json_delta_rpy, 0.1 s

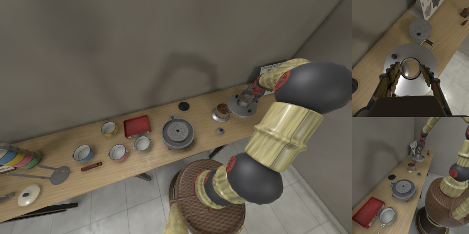R 535 -421 285, 32 -26 -91, -65 -76 0, 62. Head -9 57. Camera 45 175 943, 53 -8 -84, -15 -99 0

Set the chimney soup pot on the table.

{"arm": {"position": {"x": -7.3, "y": -10.1, "z": -2.4}, "rotation": {"roll": 0.0, "pitch": -0.2, "yaw": -1.1}, "grip": 0.35}}
